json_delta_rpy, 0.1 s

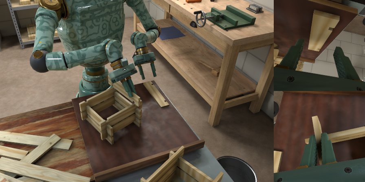R 576 -180 182, 65 -3 -76, -3 -100 1, 9. L 420 76 76, 64 -23 -73, 34 94 0, 57. Base. Camera 1219 -737 856, -59 53 -61, 67 74 0

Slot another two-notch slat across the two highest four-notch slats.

{"right": {"position": {"x": 1.2, "y": 3.4, "z": -1.0}, "grip": 0.00}, "left": {"position": {"x": 5.0, "y": -2.0, "z": -7.5}}}
